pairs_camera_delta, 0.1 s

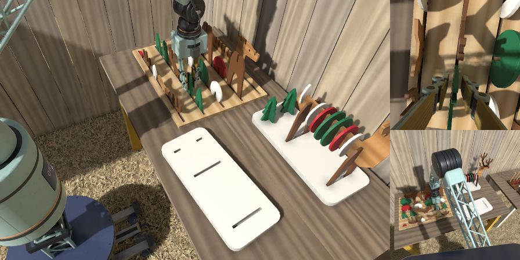R -24 -205 1222, -1 65 76, 89 -33 30, 30. Base. Camera 875, 1 -65 -76

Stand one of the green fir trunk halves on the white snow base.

position x=-1 y=+0 z=+0 rotation rx=+0.0 ry=-0.2 rz=+0.1 grip=-30
